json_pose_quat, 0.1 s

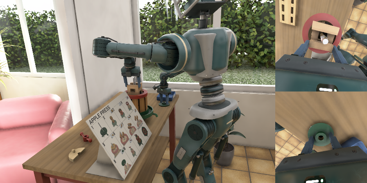R 502 -201 23, 1 1 -100, 100 -1 1, 51. L 420 164 263, 11 -17 -98, -86 -50 -1, 76. Base. Camera -655 1003 648, 74 -60 -30, -65 -76 -6
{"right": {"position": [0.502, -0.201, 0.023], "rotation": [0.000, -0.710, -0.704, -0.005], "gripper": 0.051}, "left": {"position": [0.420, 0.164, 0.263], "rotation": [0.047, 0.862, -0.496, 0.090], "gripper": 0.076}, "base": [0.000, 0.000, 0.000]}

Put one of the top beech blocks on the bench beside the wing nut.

{"right": {"position": [0.502, -0.201, 0.022]}, "left": {"gripper": 0.066}}
